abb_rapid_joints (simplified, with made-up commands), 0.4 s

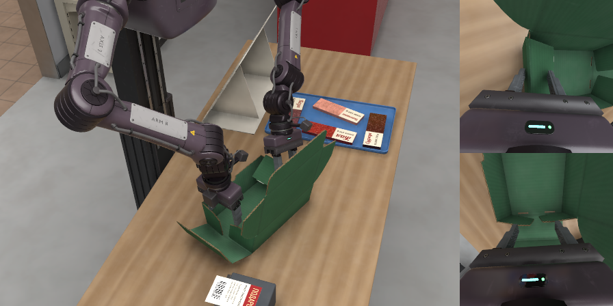R joints 53 61 -99 102 -46 -19 40, 349 -258 111, 2 12 -99, 99 -16 0, 76. L joints 34 28 -87 86 -18 -36 93, 408 -18 73, 33 -35 -88, -30 -92 26, 46. Torso joints 937. Base. Camera 909 -1051 1168, -42 62 -66, 85 52 -5
T_ROB_R: MoveAbsJ [53.1,61.4,-98.6,101.8,-46.4,-19.3,40.3], v10, fine, tool0;
T_ROB_R: g_MoveTo 76.4;
T_ROB_L: MoveAbsJ [34.5,27.9,-87.4,85.9,-18.5,-35.8,93.4], v10, fine, tool0;
T_ROB_L: g_MoveTo 46.1;
Set_torso [936.5];
Set_base [0.0,0.0,0.0];

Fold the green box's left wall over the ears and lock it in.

T_ROB_R: MoveAbsJ [51.5,59.4,-98.9,99.1,-44.4,-19.4,39.8], v50, fine, tool0;
T_ROB_R: g_MoveTo 73.4;
T_ROB_L: MoveAbsJ [34.5,27.9,-87.4,85.7,-18.5,-35.9,93.4], v10, fine, tool0;
T_ROB_L: g_MoveTo 46.0;
Set_base [0.0,0.1,0.0];
